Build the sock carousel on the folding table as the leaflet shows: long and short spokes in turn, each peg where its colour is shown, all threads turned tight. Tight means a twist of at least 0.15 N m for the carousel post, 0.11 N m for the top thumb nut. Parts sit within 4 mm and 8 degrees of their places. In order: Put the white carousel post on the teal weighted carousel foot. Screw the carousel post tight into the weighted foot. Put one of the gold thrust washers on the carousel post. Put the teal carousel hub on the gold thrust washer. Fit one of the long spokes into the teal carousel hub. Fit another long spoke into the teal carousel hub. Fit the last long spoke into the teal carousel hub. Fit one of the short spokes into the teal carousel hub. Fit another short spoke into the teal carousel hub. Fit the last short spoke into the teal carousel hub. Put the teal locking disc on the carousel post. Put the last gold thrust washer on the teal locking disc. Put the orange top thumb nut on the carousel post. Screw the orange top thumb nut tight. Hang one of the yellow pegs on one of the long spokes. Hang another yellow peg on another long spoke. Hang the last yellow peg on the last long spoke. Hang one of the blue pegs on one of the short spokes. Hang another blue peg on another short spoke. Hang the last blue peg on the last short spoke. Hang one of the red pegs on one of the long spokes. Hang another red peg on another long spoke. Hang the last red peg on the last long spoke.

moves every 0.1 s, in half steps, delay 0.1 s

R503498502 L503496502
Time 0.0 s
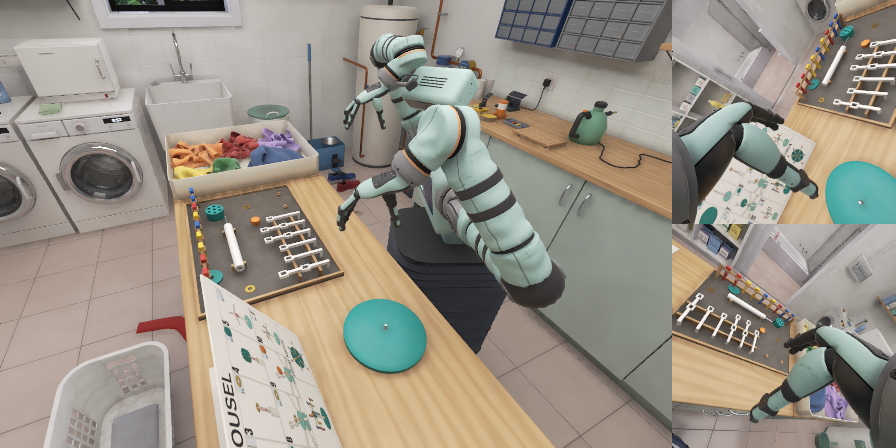C537 R524578467500600500400500498081t513490603i518589604m503590605e543545542 L519587367500600500600500501081t513510603i518411604m503410605e586597343

R503492502 L503492502
R505480503e512480500 L505480503e504484500
R508468503499500502500e521462501 L508466503499500502500e512466500
R509456504e523450501 L509454504e516452501
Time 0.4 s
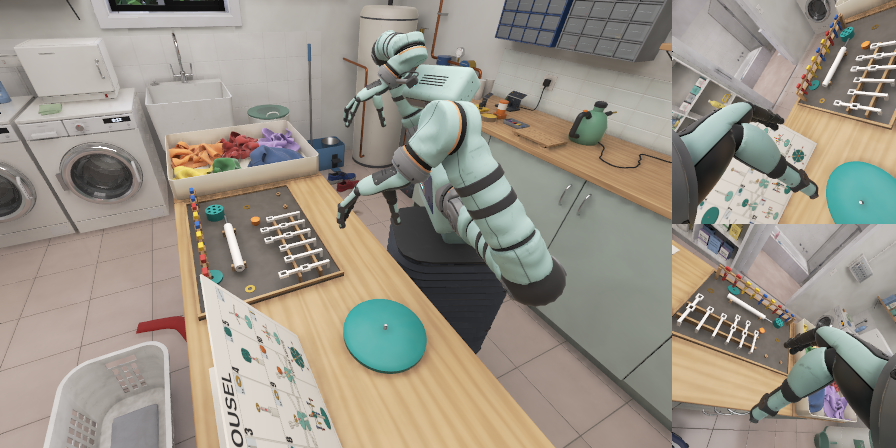C537 R524576467500600500400500498081t513490603i518589604m503590605e544543542 L519584367500600500600500501081t513510603i518411604m503410605e586595343

R509448504e522450500 L509448504e515444503
R503444502e523450498 L505442503e512440503
R499452502e517454496 L501452503e512446503
R498460503e513458499 L499458502e513450501
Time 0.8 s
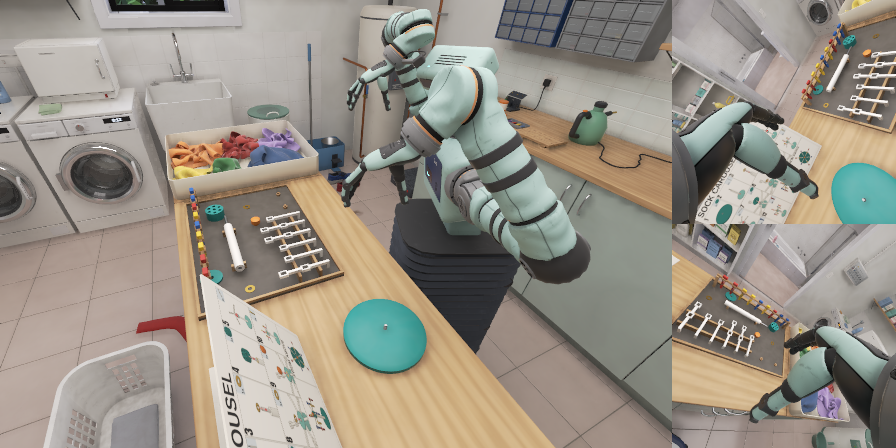C537 R525563467500600500400500498081t513490603i518589604m503590605e551529542 L521572367500600500600500501081t513510603i518411604m503410605e590580344

R499460502e513458499 L499458502e513452501
R501462503e510460499 L502460501e514454500
R502462504e508460498 L503460502e514454500
R502456504e511458498 L502456504e513450501
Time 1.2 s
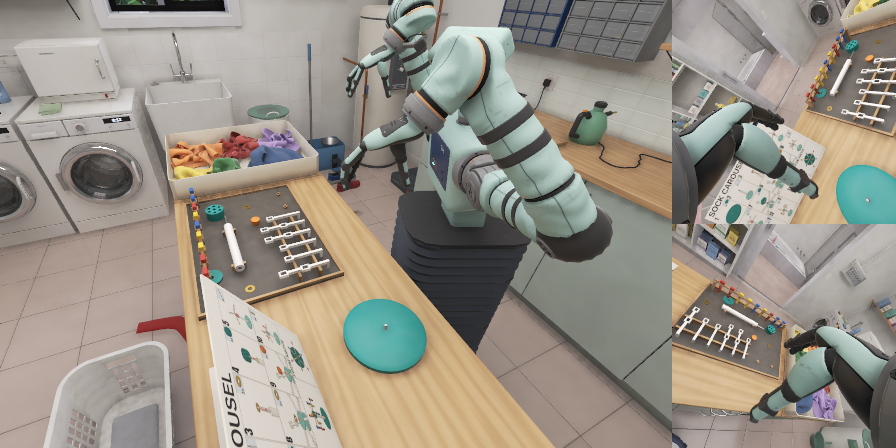C537 R525555467500600500400500498081t513490603i518589604m503590605e554520542 L520563367500600500600500501081t513510603i518411604m503410605e593569344

R501458503e511458498 L502458504e513450501
R501460503e509460497 L501460503e513452501
R501462503e508460498 L499462502e511454502
R499462502e507460497 L501460503e511454502
